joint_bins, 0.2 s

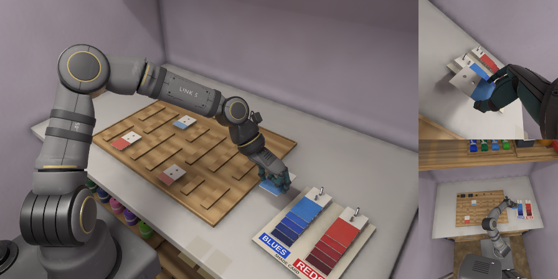R joints -39 42 -65 107 4 37 80, 473 -199 86, 13 -2 -99, -7 -100 1, 32, tips 13 9 104, 13 70 105, 6 37 53. Torso joints 514. Base. Camera -24 -442 651, 58 53 -62, 65 -76 -4

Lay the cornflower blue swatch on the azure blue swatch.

163 141 142 96 135 133 118 53 128 128 128 128 128 128 128 128 128 128 128 128 128
